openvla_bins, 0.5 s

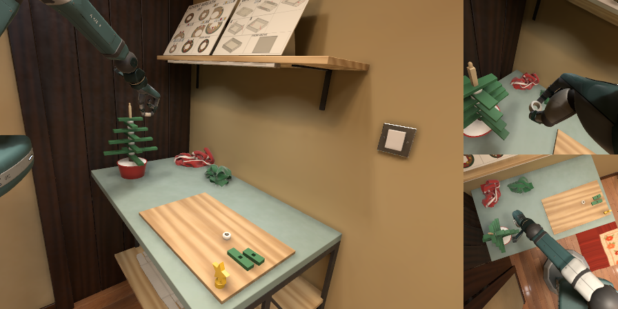R -352 -176 1059, -28 83 48, 71 -16 69, 11, tips 16 30 125, 15 66 125, 7 45 63. Base. Camera 520, 8 -95 -30

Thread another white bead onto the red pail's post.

68 73 174 131 98 118 0 128 128 128 128 128 128 128 128 128 128 128 128
